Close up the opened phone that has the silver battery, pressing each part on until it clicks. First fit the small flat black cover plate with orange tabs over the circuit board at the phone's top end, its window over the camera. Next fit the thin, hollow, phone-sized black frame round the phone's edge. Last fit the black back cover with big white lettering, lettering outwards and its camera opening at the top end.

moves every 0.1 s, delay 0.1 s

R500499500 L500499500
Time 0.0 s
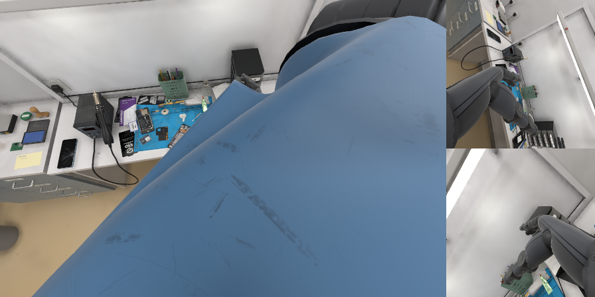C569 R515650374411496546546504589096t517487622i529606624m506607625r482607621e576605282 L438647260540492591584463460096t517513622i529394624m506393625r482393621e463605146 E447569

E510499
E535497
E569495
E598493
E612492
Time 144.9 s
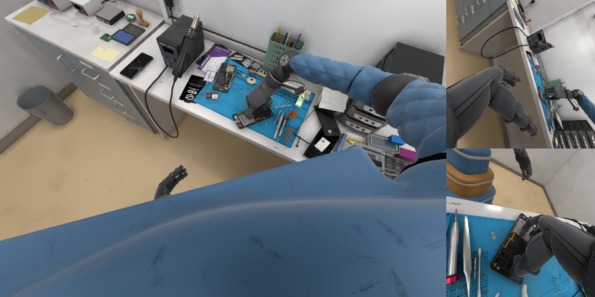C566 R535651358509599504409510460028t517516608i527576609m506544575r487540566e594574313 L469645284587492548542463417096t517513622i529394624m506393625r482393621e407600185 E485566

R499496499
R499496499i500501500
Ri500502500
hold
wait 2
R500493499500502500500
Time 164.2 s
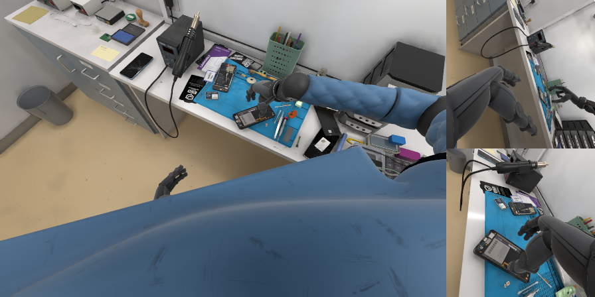C566 R531637356497600499460500592065t517504624i528590625m506581623r487540567e612574299 L469645284587492548542463417096t517513622i529394624m506393625r482393621e407600185 E485566

Rt500485498i501512498m500470459
hold
hold
Rm500499494
Rm500500496
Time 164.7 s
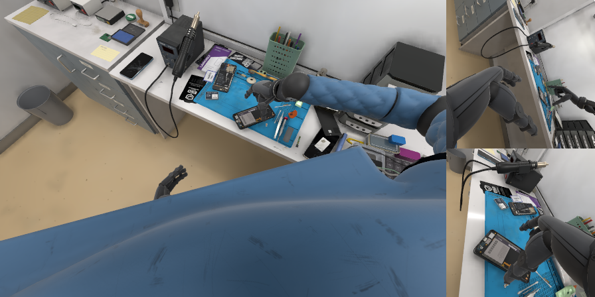C566 R531637356497600499460500592071t517487622i529605624m506544579r487540567e612574299 L469645284587492548542463417096t517513622i529394624m506393625r482393621e407600185 E485566

R500494500500501500500t500505501i499490501
R500488501500504501500t500511502i498485501
R499480503500507502500t500513502i499486501
R499473505499510502500t500512501i499489500
R497469510498513502500i499495500
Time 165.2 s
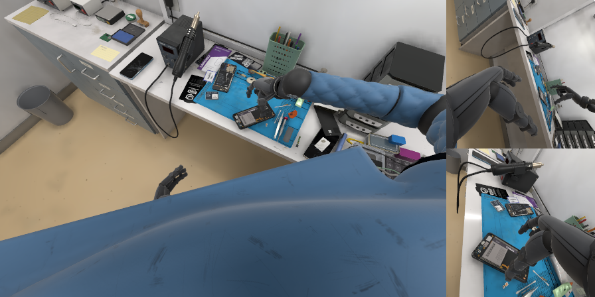C566 R531631357495600499467499594054t517497624i528590625m506544575r487540567e612573300 L469645284587492548542463417096t517513622i529394624m506393625r482393621e407600185 E485566

R493467516498516502500i500496500e487497516
R490467522498517503500t500503498
R488469527499518503500t500501500i500494500m500500499
R488473529499518502500t501515500i499481498m500500497r500500497
R487475530499517502500t500503500i500501500m500500499r500499500
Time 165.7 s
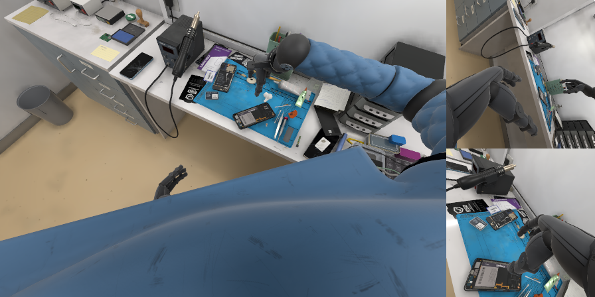C566 R526613370489599498501502600039t517506624i527580625m506544574r487540566e601572310 L469645284587492548542463417096t517513622i529394623m506393625r482393621e407600185 E485566

R486476531498517503500m500500501r500500501
R485476531499518503500r500500501
R486477531499518503500m500500501
R486478531499517503500t500499500e464488519
R487479529499515502500t500499500e466485517
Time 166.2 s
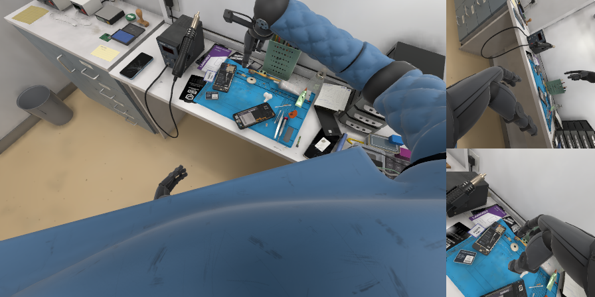C566 R520603384483599499531506595040t517508624i527585625m506544575r487540567e583571318 L470646282588492547541463417096t517513622i529394624m506393625r482393621e407601184 E485566

R489482525500514502500
R491486519500511502500
R494489513500507501500
R496492508
hold
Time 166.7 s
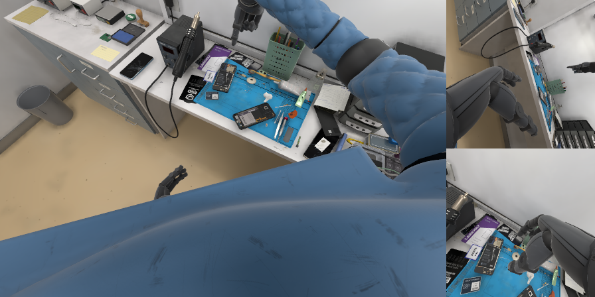C566 R513595398480598501549509587041t517507624i527585625m506544575r487540566e570564326 L469645284587492548542463417096t517513622i529394624m506393625r482393621e407600185 E485566

hold
R501499499
R501499499500501500500
hold
hold
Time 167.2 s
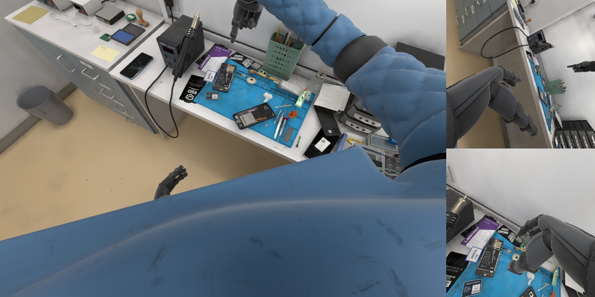C566 R513594398480598501549509586041t517507624i527585625m506544575r487540566e569564326 L469645284587492548542463417096t517513622i529394624m506393625r482393621e407600185 E485566

R500500499 L500500499
R500505499e496513499 L500505499e497506503
R501513499e493526499 L500512499e495513504
R500520499e493533499 L500518500e495518505
R500523500e493534499 L501522500500500500500e496520507
R500526499e493535498 L501526499e497521508
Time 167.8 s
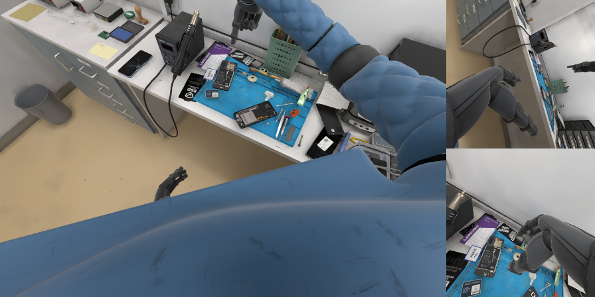C566 R514599398480598501549509587041t517507624i527585625m506544575r487540566e568573325 L470649284587492548542463417096t517513622i529394624m506393625r482393621e407603187 E485566

R500523499e494532499 L500523498e497520506
R500519499500500500500e495529501 L500520499e497519504
R501518499e496528502 L500519500e497519504
R501519499e496528502 L500519500e497519504
R500519499e495528502 L501519499e497519503
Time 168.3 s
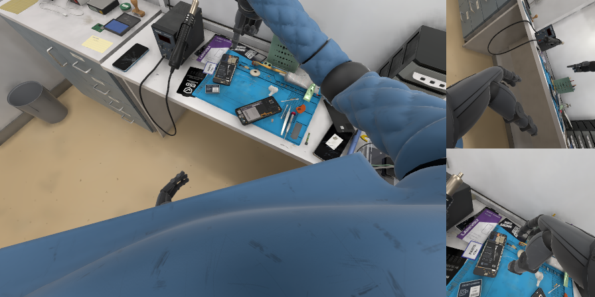C567 R514599394480598501550509586041t517507624i527585625m506544575r487540566e565579320 L469649279588492548542463417096t517513622i529394624m506393625r482393621e404602186 E485566

R500518499e495528502 L501518499e497519503
R500519499e494529501 L500519499e497519504
R500519499e494529501 L500519499e497519504
R501519499e494529501 L500519499e497519504
R500517499e493529501 L500518500e497519504
